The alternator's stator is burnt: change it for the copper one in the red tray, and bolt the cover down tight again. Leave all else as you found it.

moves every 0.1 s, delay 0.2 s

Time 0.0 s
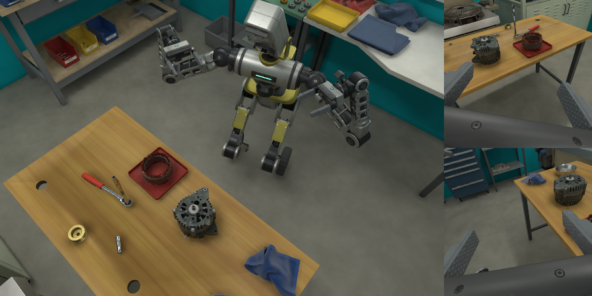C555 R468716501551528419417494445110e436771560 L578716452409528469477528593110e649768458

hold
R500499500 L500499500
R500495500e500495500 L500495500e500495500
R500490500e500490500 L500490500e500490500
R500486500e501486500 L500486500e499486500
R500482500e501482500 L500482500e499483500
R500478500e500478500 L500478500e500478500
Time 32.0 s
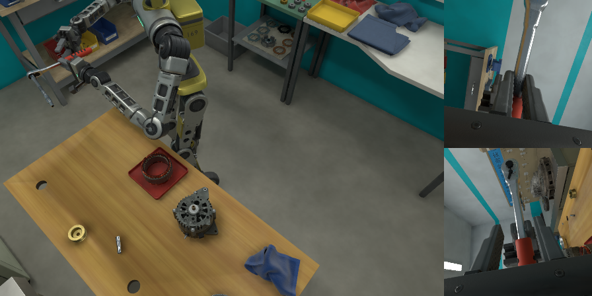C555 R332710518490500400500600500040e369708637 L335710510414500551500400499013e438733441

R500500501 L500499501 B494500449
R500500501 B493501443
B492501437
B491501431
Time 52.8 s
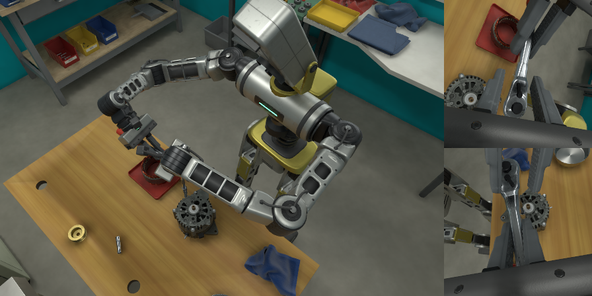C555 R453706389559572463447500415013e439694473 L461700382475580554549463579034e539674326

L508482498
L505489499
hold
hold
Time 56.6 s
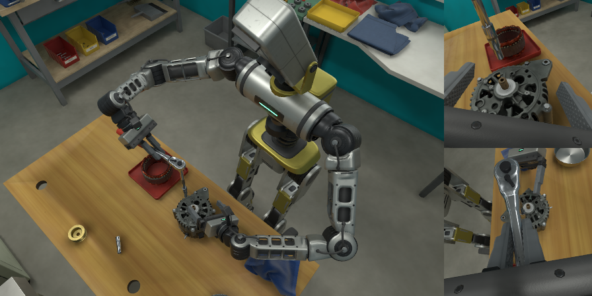C555 R453706389559572463447500415013e439694473 L486751368446534577582543539107e588725327

R504500501499515499500 L493523511
R505500501500517499500 L496522507
R504500502500517500500 L498517502
R504500502500517500500 L500509500
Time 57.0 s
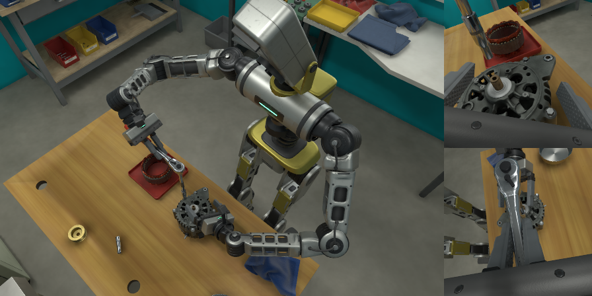C555 R455707389552572454434500425013e440694480 L483759372446534577582543539107e584728330

R504500502500518499500 L501503500
R504500502500518499500
R504501502500518500500
R504501502501518500500
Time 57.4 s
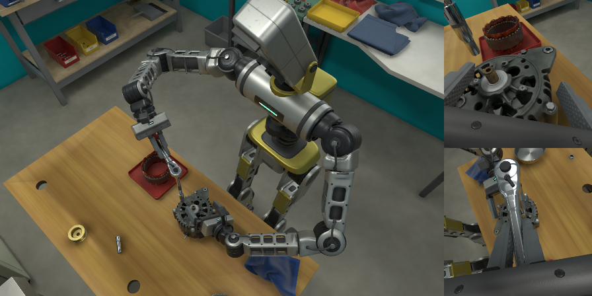C555 R457707390536572440414500449013e443693489 L482763373446534577582543539107e583730332

R504501503500517499500 L500500500
R504500503500516499500
R504500503500515499500
R502499502500511500500
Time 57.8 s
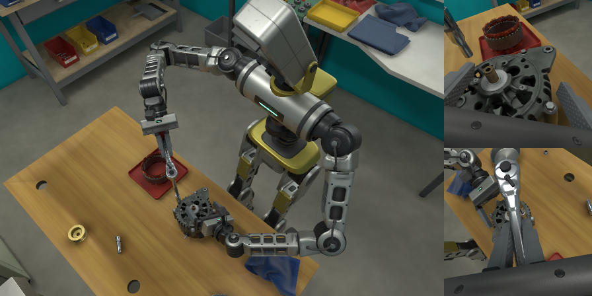C555 R458708391519572433404500474013e445690496 L482763373446534577582543539107e583730332

R502500501500507500500
hold
R500499500499501500500
hold
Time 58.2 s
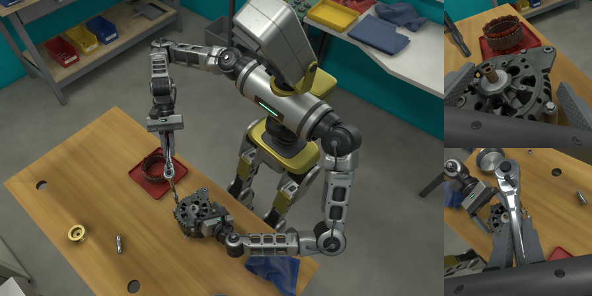C555 R459709391509572431401500488013e445689498 L482763373446534577582543539107e583730332

R500498501
L500500500500499500460
L500502500500499500460
L499504499500500500460
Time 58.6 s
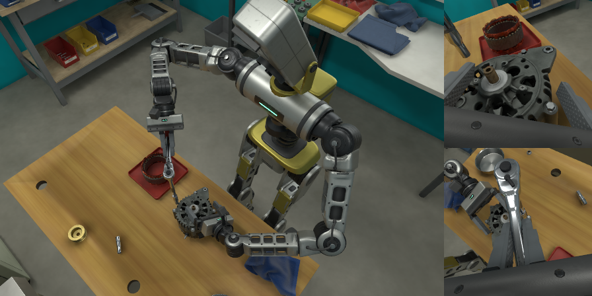C555 R459709391508572431401500489013e446689498 L482763373446534577582543539107e583730332

R500499500500501500500 L498506498499500502460
L498509498498499502460
L498509498497499502460
hold
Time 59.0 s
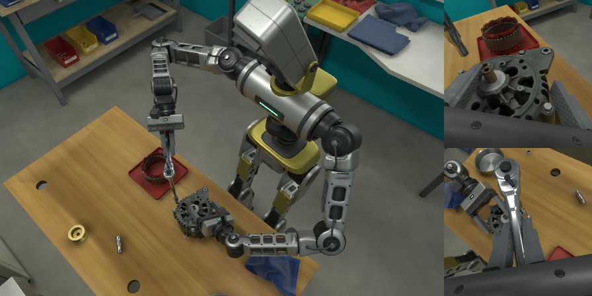C555 R460709392507572431401500490013e446689498 L483763374447533578583540540089e583730332

hold
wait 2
R500500491
R501500481e491506478
R505501469
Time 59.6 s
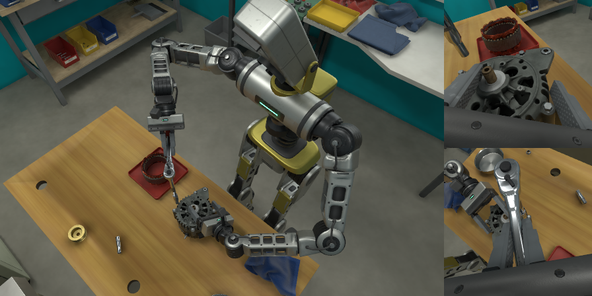C555 R460709392507572431401500490013e446689498 L483763374447532578583540539089e582730332

R510501463
R520502465
R527502471
R528501478
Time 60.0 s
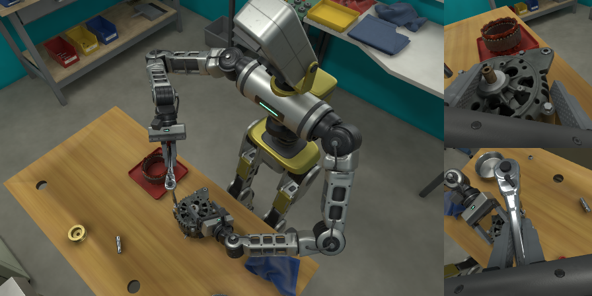C555 R462709380507572431400500490013e441693483 L483763374447532578583540539089e582731332

R523502485
R513505492
R504508498
R499506500
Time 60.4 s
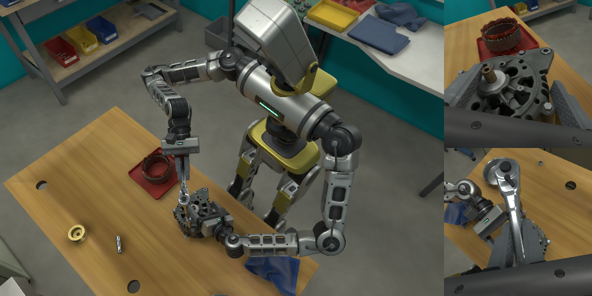C555 R472710370507572431400500490013e440697468 L483763374447532578583540539089e582731332

hold
hold
hold
hold
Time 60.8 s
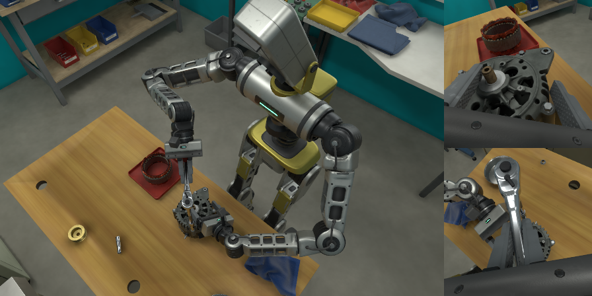C555 R475713369507572431401500490013e440699467 L483763374447532578583540539089e582731332

hold
R498499499
hold
R498499499
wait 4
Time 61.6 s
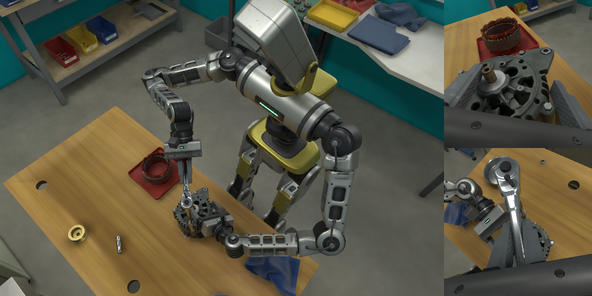C555 R474713369507572431401500490013e440699467 L483763374447532578583540539089e582731332

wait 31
R502501499
R504502498
R503502499
R500502500
R498502501
R498501501
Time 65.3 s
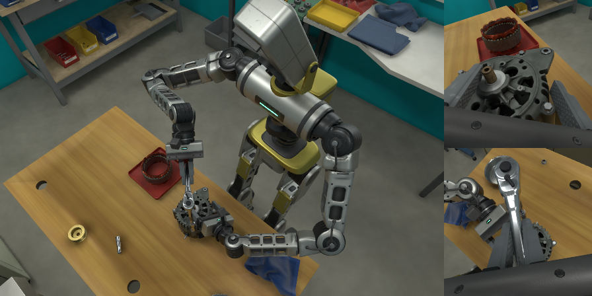C555 R476714369507572431401500490013e440700466 L483763374447532578583540539089e582731332

hold
R499501500
hold
hold
hold
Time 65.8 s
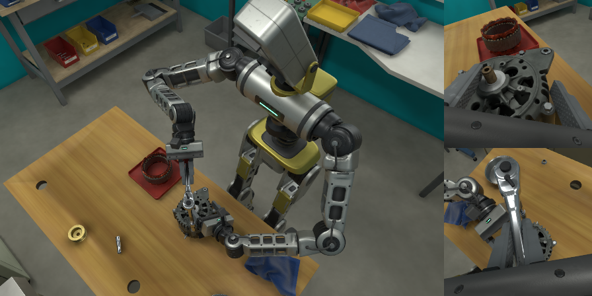C555 R476714369507572430401500490013e440700467 L483763374447532578583540539089e582731332

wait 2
R496501500
R494501501
R493501502
R494501501
R498501499
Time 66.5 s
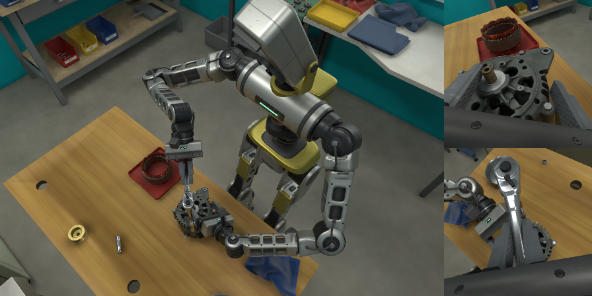C555 R475714369508571430401501489013e440700469 L483763374447532578583540540089e582731332

R501501497
R503501496
R503501496
R501501500
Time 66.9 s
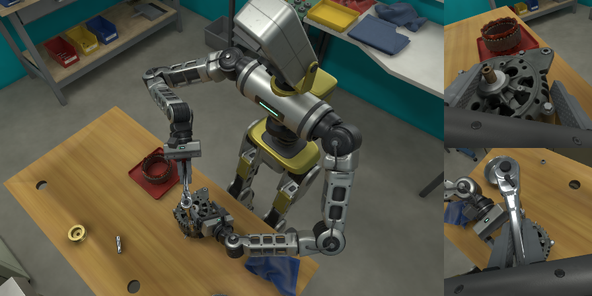C555 R474714369508572431401501490013e440700469 L483763374447532578583540540089e582731332

R499501503
R498501505
R498501504
R498501500
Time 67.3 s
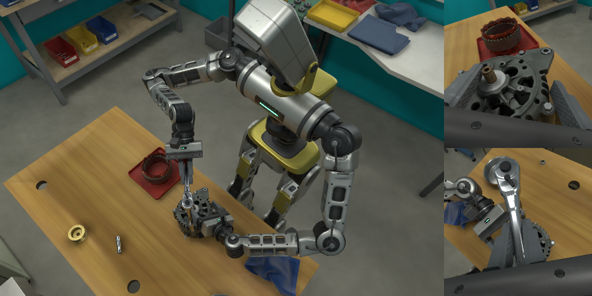C555 R475715369507571430400500490013e440700468 L483763374447532578583540540089e582731332

R499500497
R499501496
hold
hold
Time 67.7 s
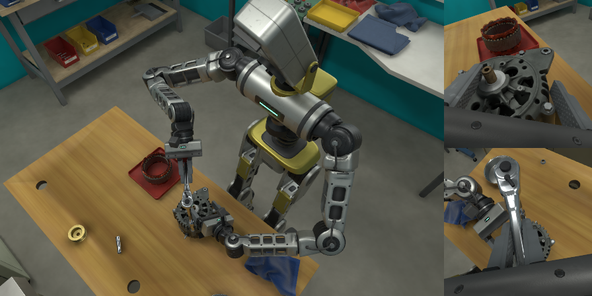C555 R474715370507571430401500490013e440700469 L483763374447532578583540540089e582731332

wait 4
R499501498
R499501497
R499501495
hold
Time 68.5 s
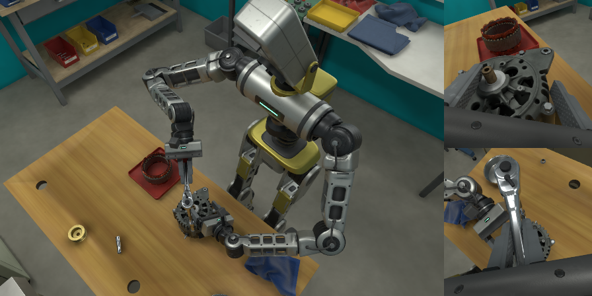C555 R475714369507572431401500490013e440700468 L483763374447532578583540540089e582731332

R499501500
R499501504
R500501505
R499501504
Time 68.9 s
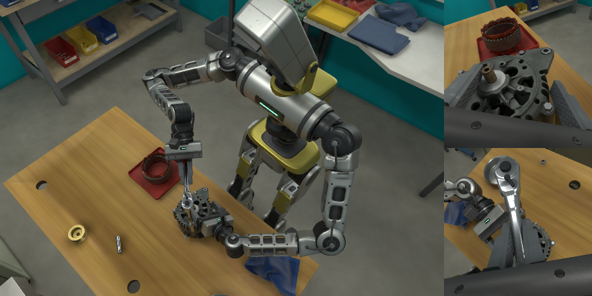C555 R475714369507572431401500490013e440700468 L483763374447532578583540540089e582731332

R497500500
R496501497
R495501496
R496501496
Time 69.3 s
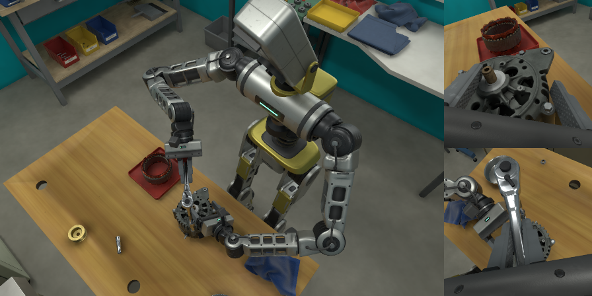C555 R474715370508571430401501490013e440700470 L483763374447532578583540540089e582731332

R498501498
R501501500
hold
R500501500501500500500
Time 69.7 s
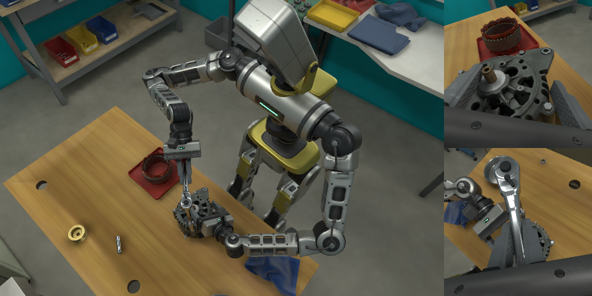C555 R474714369508572431401501490013e440700469 L483763374447532578583540540089e582731332

hold
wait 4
R501501500
R502501500
R503501500
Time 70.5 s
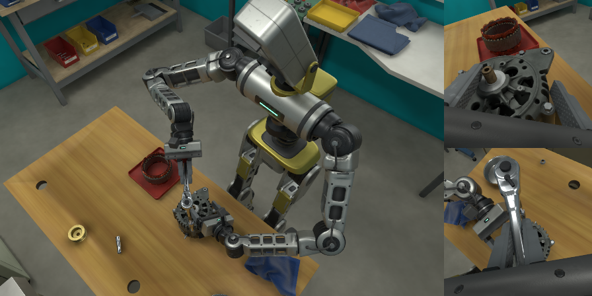C555 R474714369507572430401500490013e440700469 L483763374447532578583540540089e582731332

R503501499
R500501499
R496501500
R493501500
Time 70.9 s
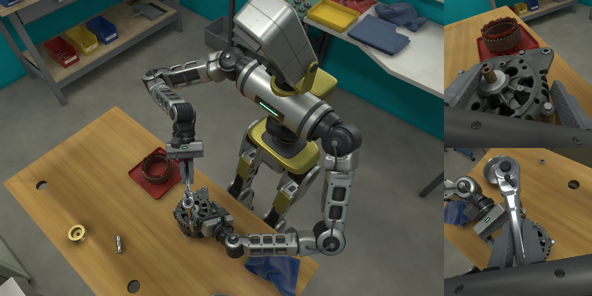C555 R475714370506572431400499491013e440700468 L483763374447532578583540540089e582731332

R494501499
R498501498
R501501496
R503501495
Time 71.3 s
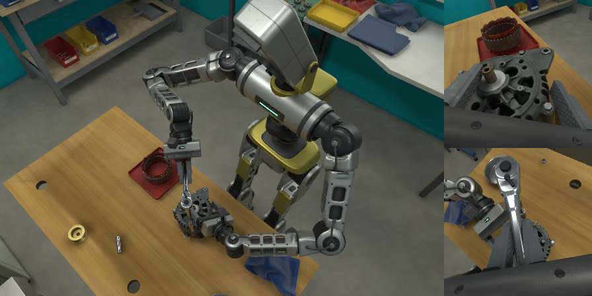C555 R474715370508572431401501489013e440700469 L483763374447532578583540540089e582731332

R503501496
R500501499
R498501502
hold
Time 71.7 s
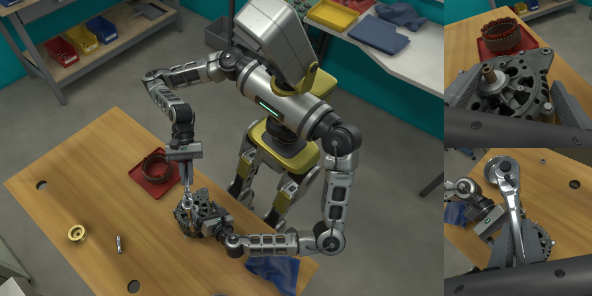C555 R475714369507572431400500490013e440700466 L483763374447532578583540540089e582731332

hold
hold
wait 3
R498501502
R498501504
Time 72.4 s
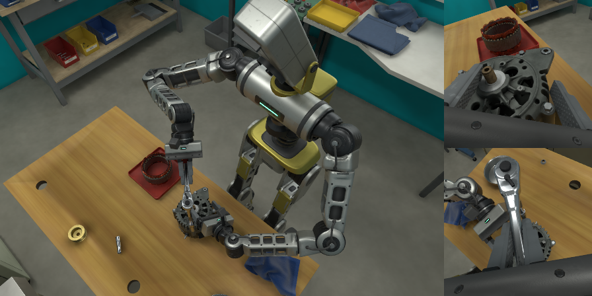C555 R475715369507572431401500490013e440700468 L483763374447532578583540540089e582731332

R498501506
R498500504
R498500499
R498500496
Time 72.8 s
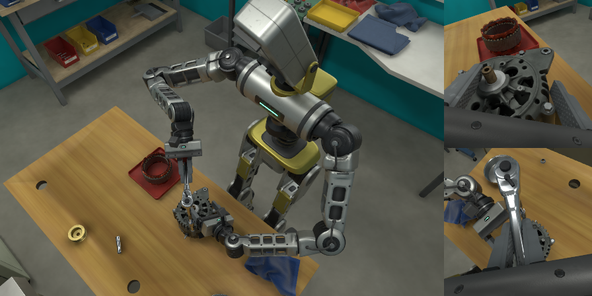C555 R474715371507571430401501490013e441700470 L483763374447532578583540540089e582731332

R499500494
R499501494
R501500498
R502501502
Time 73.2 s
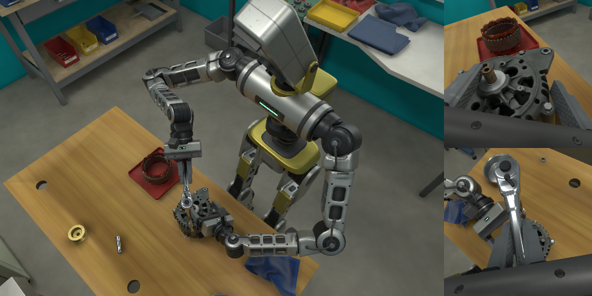C555 R474715369508573432401501490013e440700468 L483763374447532578583540540089e582731332

R503501504
R502500503
R500500501
R497500498
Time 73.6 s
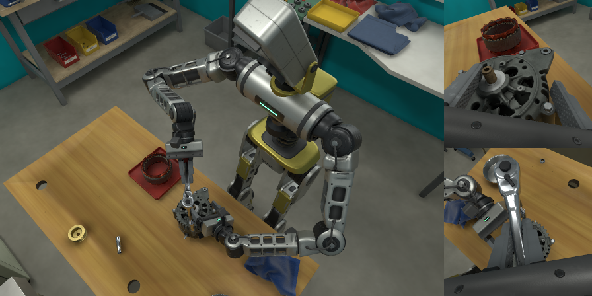C555 R475715370506572431400499490013e440700469 L483763374447532578583540540089e582731332

hold
hold
hold
hold
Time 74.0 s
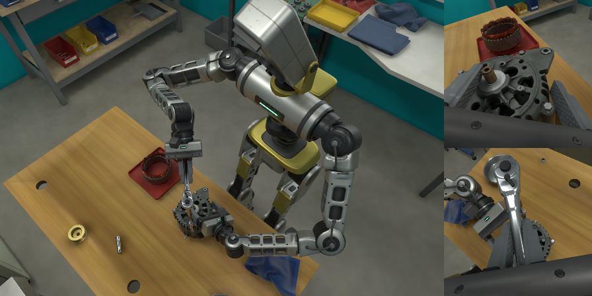C555 R475715370507572431401500490013e440700469 L483763374447532578583540540089e582731332

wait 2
R499501500
R498502500501498500500
R494502499501492500500
R489502498501485500500
R487502497501483500500
R488502496501484500500e499494499
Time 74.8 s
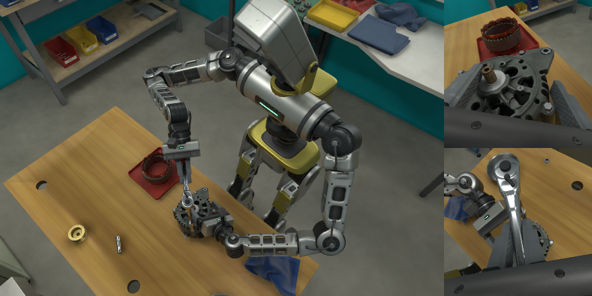C555 R473715370513572432402500481013e440700470 L483763374447532578583540540089e582731332

R493501497501490500500
R497501498
hold
hold
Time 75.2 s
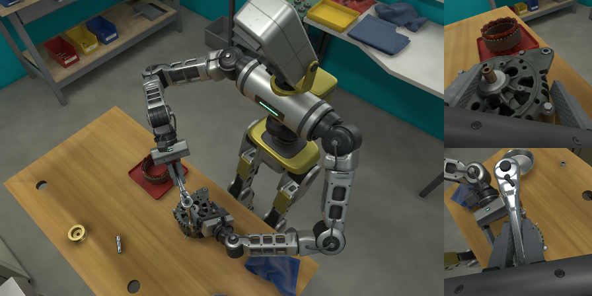C555 R469715369526572436407501463013e440698471 L483763374447532578583540540089e582730332

hold
hold
hold
hold
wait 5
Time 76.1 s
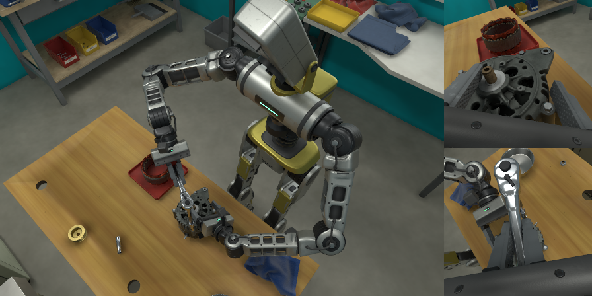C555 R469715368526572436407501463013e440698471 L483763374447532578583540540089e582730332

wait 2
R504501501500507500500
R509502502501515500500
R511502503500518500500
R509501502500516500500
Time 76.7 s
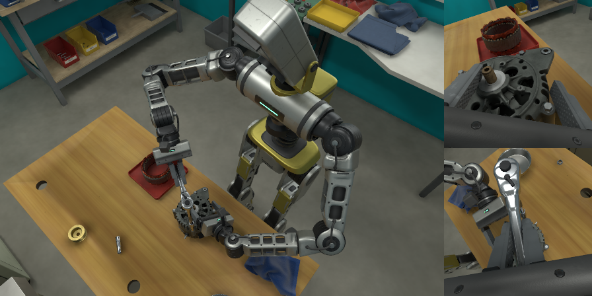C555 R471716369521572434405500470013e440698471 L483763374447532578583540540089e582730332

R502501500501504500500
R495501498501492499500
R494501499501486499500 L499509498496500502500
R497501499500485499500 L499509497496502502500
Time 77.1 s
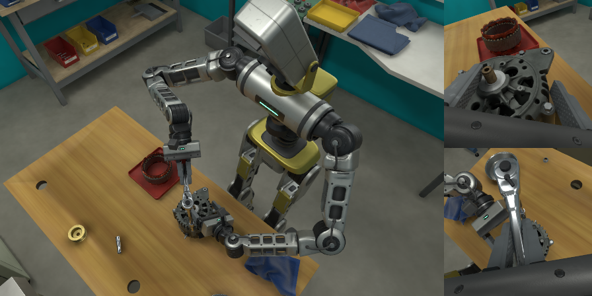C555 R473716369511572432401500483013e440699469 L483763374447532578583540540089e582730332

R500500499500484499500 L499509497496505502500
R502500499501482499500 L499509496496506502500
R499501498501477500500 L500509496494505502500
R494501497501474499500
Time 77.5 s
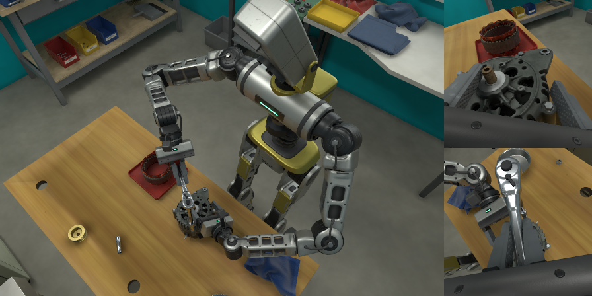C555 R471716369522572434405500469013e440698471 L483763374448531580583540539089e581731333

R490501495501475498500
R488501493500476498500
R488501492500478498500 L500509496493503502500
R487501491500479499500
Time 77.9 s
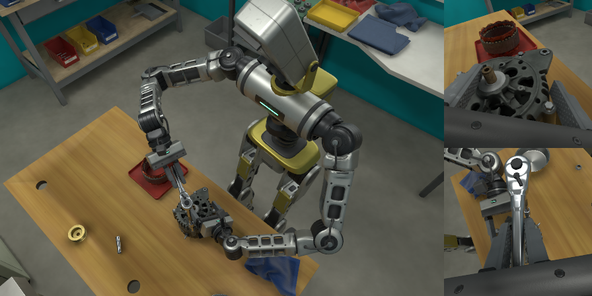C555 R469716368536573443416500446018e440698468 L483763374449530580583540538088e581731333

R489501491501480499500 L499510497493501502500
R490501491501481499500 L499510497494500502500
R491501490501482499500 L499510497494499502500
R491501490501483499500 L499510497494498502500
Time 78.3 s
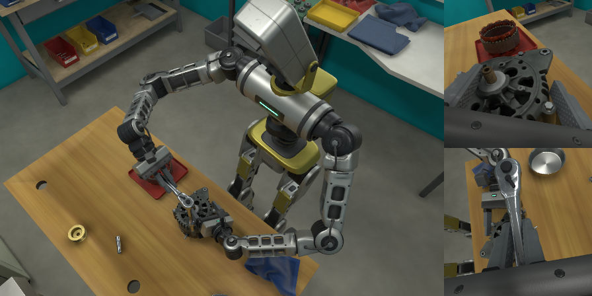C555 R463716364551573454434500425013e440698459 L483763374448531580583540539088e581731333

R493501490500483499500 L499510497494497502500
R494501491500485500500 L499509498495497502500
R497501494501491500500
hold
